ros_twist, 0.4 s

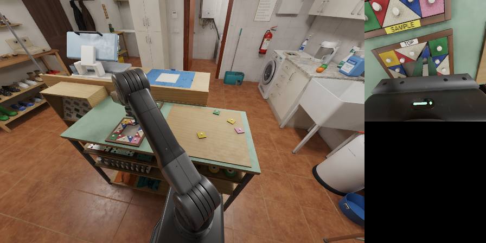R 526 468 55, 0 0 -100, -15 -99 0, 12. Base. Head 11 42. Camera -86 19 666, 73 14 -67, 20 -98 0

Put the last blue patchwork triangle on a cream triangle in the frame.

twist: {linear: {x: -0.002, y: -0.006, z: 0.000}, angular: {x: 0.00, y: 0.00, z: 0.00}}
gripper: {position: 0.000}
cmd_vel: {linear: {x: 0.000, y: 0.000}, angular: {z: 0.000}}
head: {pan: 0.00, tilt: 0.00}
